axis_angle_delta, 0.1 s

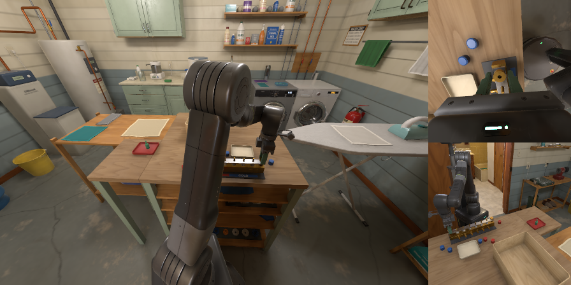R 314 -429 948, -1 0 -100, -88 47 1, 35. Base. Camera -87 -32 1415, 76 -28 -58, -35 -94 0

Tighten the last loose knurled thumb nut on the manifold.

position: 0.0 0.0 -0.1; rotation: 0.02 0.00 1.00 1.8; gripper: 0.0
base: 0.0 0.0 0.0
